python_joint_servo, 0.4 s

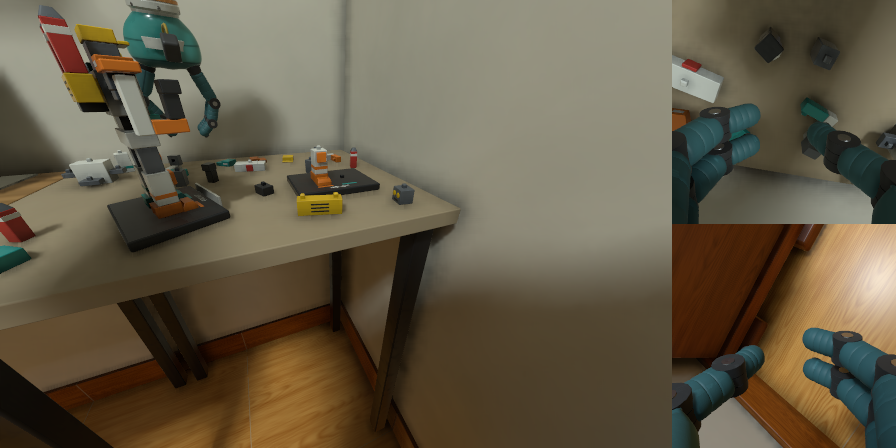R joints 41 -11 146 44 86 23 88, -127 -243 275, -62 -1 -78, 52 74 -42, 25, tips 0 -22 145, 12 21 147, -12 21 147. L joints 140 60 -123 84 -71 64 165, 626 241 873, 17 12 -98, -51 86 1, 31, tips 0 25 145, 12 -24 146, -12 -24 147. Torso joints 370. Base. Head -3 29. Camera 184 -4 918, 87 -4 -49, -4 -100 0
right.servo_j([0.721, -0.200, 2.554, 0.762, 1.507, 0.409, 1.537])
right.gripper.move(0.025)
right.move_thumb(0.000, -0.022, 0.145)
right.move_index(0.012, 0.021, 0.147)
right.move_middle(-0.012, 0.021, 0.147)
left.servo_j([2.451, 1.041, -2.141, 1.474, -1.240, 1.109, 2.878])
left.gripper.move(0.031)
left.move_thumb(0.000, 0.025, 0.145)
left.move_index(0.012, -0.024, 0.146)
left.move_middle(-0.012, -0.024, 0.147)
torso.move(0.370)
base.move(0.000, 0.000, 0.000)
head.move(-0.044, 0.513)

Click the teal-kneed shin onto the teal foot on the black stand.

right.servo_j([0.718, -0.200, 2.550, 0.757, 1.502, 0.411, 1.544])
right.gripper.move(0.026)
right.move_thumb(0.000, -0.021, 0.146)
left.servo_j([2.414, 1.144, -2.232, 1.388, -1.328, 1.024, 2.833])
left.gripper.move(0.032)
left.move_thumb(0.000, 0.024, 0.145)
left.move_index(0.012, -0.023, 0.146)
